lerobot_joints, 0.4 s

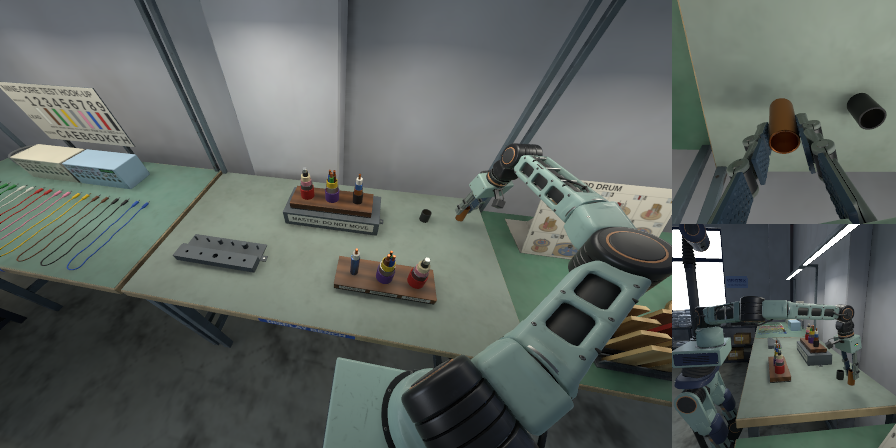R joints 53 81 81 62 -76 71 -11, 694 -231 953, 26 7 -96, -32 95 -2, 31. Torso joints 417. Base. Head 10 48. Camera -2 149 1552, 66 12 -74, 17 -98 0
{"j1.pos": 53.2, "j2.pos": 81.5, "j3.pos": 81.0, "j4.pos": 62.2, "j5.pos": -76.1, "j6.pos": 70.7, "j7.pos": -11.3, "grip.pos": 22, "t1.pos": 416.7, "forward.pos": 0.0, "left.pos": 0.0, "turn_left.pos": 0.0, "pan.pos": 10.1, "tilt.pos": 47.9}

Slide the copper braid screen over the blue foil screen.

{"j1.pos": 60.7, "j2.pos": 74.9, "j3.pos": 83.3, "j4.pos": 86.6, "j5.pos": -77.4, "j6.pos": 69.4, "j7.pos": 9.0, "grip.pos": 16, "t1.pos": 418.0, "forward.pos": 0.0, "left.pos": 0.2, "turn_left.pos": 0.0, "pan.pos": 10.2, "tilt.pos": 47.8}
